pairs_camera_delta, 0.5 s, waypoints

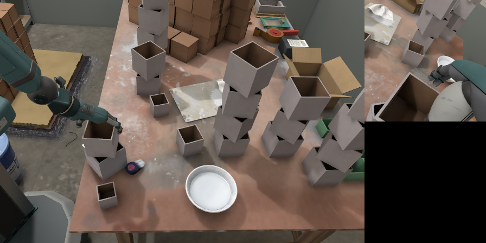R -276 19 907, -10 51 85, 99 8 7, 96, tips 15 -19 120, 21 112 120, 4 113 122. Base. Camera 1709, 8 -67 -74

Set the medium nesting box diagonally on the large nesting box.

position x=+3 y=-29 z=-33 rotation rx=+0.1 ry=+0.0 rz=-0.1 grip=-1 thumb thumb_x=+0 thumb_y=+0 thumb_z=+0 index index_x=+0 index_y=+1 index_z=+0 middle middle_x=+0 middle_y=+1 middle_z=+0 | base forward=+0 left=+0 turn_left=+0.0
